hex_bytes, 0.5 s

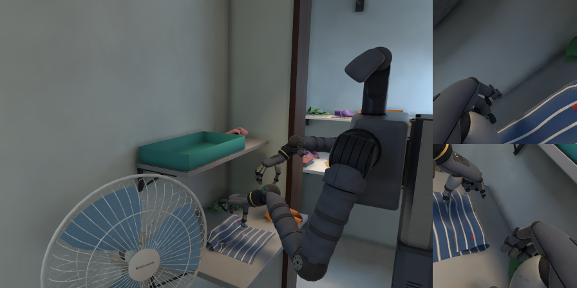R 232 466 1366, -18 98 -4, -96 -18 -20, 51, tips 14 14 124, 21 80 125, 4 80 125, -12 81 122, -28 83 109. L 60 554 1198, -33 92 21, 77 40 -50, 70, tips 15 12 123, 15 -104 124, 6 -44 74, -10 -40 66, -22 -39 60. Base. Camera 1419, 0 21 98, 100 0 0

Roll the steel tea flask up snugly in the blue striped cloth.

8008008008008008007608008008008008008008008008008008008008008008008D06A38878E380D7F744B800800800800800800800800800800800800800800800800800800
